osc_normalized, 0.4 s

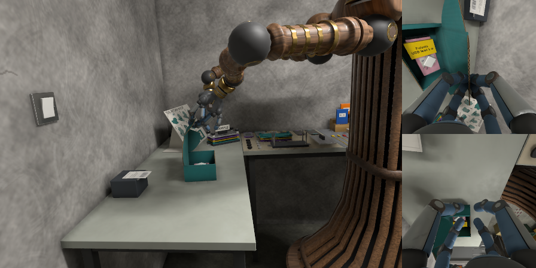R 655 -234 974, -3 26 -97, -75 64 19, 39, tips 0 -29 179, 29 0 179, 0 29 179, -30 0 179. L 721 3 1044, 71 -15 -69, 54 74 40, 3, tips 0 11 177, 11 -1 177, 0 -11 177, -11 1 177. Base. Camera 531 1135 1236, 13 -97 -21, -99 -12 -8

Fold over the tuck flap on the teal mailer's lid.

[0.000, 0.077, 0.046, 0.121, -0.099, -0.394, 0.47, 0.000, -0.037, 0.000, 0.043, 0.000, 0.000, 0.001, 0.034, 0.000, -0.038, 0.003, 0.000, -0.011, -0.003, -0.001, 0.000, 0.000, 0.000, 1.00, 0.000, 0.138, 0.092, 0.201, -0.007, 0.151, 0.011, -0.207, 0.150, -0.205, 0.007, 0.149, 0.000, 0.000, 0.000]
